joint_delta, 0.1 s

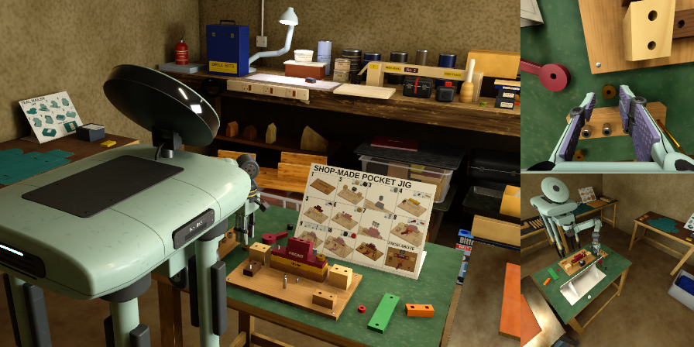R joints -72 101 80 118 76 94 48, 636 80 896, 0 0 -100, -99 11 0, 39. Torso joints 617. Base. Camera -629 -658 1691, 82 45 -36, 49 -87 2

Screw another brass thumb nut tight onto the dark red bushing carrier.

R498493511506511493499500 B500500500
